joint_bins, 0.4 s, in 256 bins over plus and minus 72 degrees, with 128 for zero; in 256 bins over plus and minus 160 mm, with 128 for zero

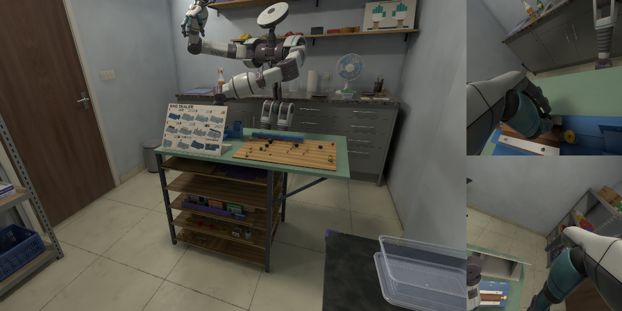R joints 114 47 -57 104 -104 107 -131, 649 -220 1495, 0 0 -100, 100 0 0, 119, tips 21 -14 152, 30 130 154, 6 130 155. L joints 93 22 -103 84 121 -61 -81, 605 -77 918, 1 0 -100, 63 78 0, 13, tips 23 -42 153, 34 -75 155, 9 -77 155. Torso joints 542. Base. Camera 1834 1043 1395, -70 -58 -41, -63 78 -4

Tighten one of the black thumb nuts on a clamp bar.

128 128 128 128 128 128 128 255 128 128 128 128 128 128 128 128 128 129 108 126 108 124 82 64 0 128 129 128 128 128 128 128 128 128 128 128 128 128
